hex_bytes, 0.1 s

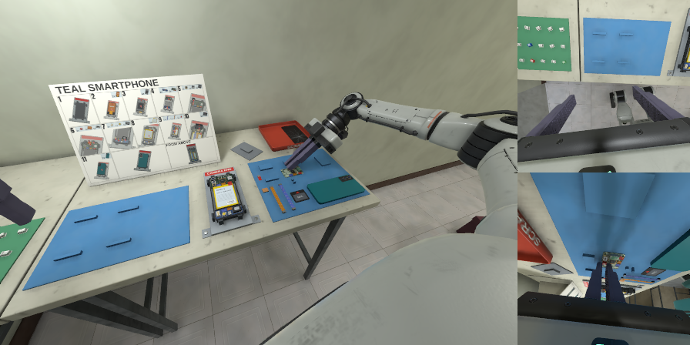R 108 381 463, -68 71 -21, 29 0 -96, 8. L -385 198 104, 0 100 0, 88 0 48, 128. Head -28 42. Camera 406, 0 67 74, 100 0 0

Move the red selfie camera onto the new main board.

7DA8007DB800800800F03800800800800800800000800800
